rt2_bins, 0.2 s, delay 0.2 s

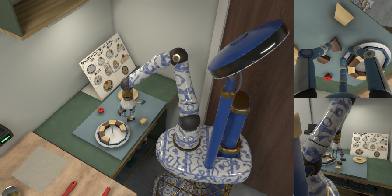R 414 -136 81, 0 2 -100, 43 90 1, 42, tips 0 -41 147, 20 12 147, -19 11 146. Base. Camera 161 1000 1380, 9 -70 -70, -99 -12 -1

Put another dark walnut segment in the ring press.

0 127 123 126 127 128 194 179 128 128 128 128 128 128 128 128 128 128 128 128
